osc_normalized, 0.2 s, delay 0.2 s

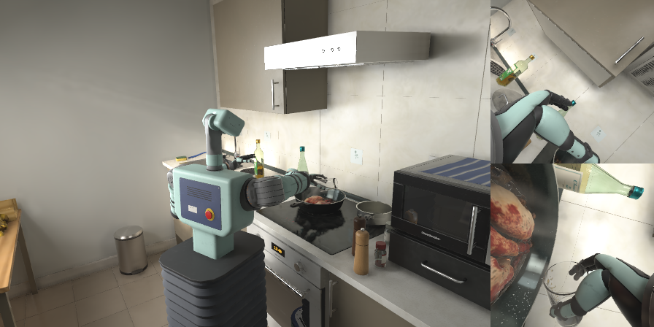R 721 -121 140, 36 -80 -48, 93 26 26, 57, tips 14 4 105, 17 74 107, 3 73 105. L 511 211 297, 43 -89 17, -89 -44 -7, 81, tips 13 10 103, 18 -89 104, 3 -89 105. Base. Camera -864 -907 741, 74 63 -26, 63 -77 -5

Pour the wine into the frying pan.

[0.008, -0.018, -0.012, 0.120, 0.015, -0.001, -0.05, 0.000, 0.000, 0.000, 0.000, 0.000, 0.000, 0.000, 0.000, 0.000, 0.000, 0.000, 0.000, 0.000, 0.000, 0.000, -1.00, 0.000, 0.000, 0.000, 0.000, 0.000, 0.000, 0.000, 0.000, 0.000, 0.000, 0.000, 0.000]
